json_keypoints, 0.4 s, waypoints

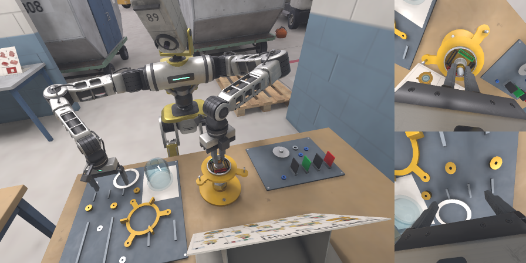R 395 -358 51, 9 1 -100, 0 -100 -1, 110. L 467 76 168, 0 0 -100, -36 93 0, 19. Base. Camera 928 -25 676, -78 6 -63, 16 98 -10
{"right": {"points": [384.4, -359.1, 170.8, 394.4, -292.6, 52.0, 395.0, -422.6, 50.4]}, "left": {"points": [466.4, 75.5, 288.2, 459.5, 94.2, 168.3, 473.8, 57.6, 168.2]}, "base": [0.0, 0.0, 0.000]}

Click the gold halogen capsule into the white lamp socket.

{"right": {"points": [384.5, -359.1, 170.7, 394.5, -292.6, 52.0, 395.1, -422.6, 50.3]}, "left": {"points": [466.5, 75.5, 270.3, 463.0, 85.3, 150.3, 470.5, 66.3, 150.3]}, "base": [-0.3, 0.0, 0.000]}
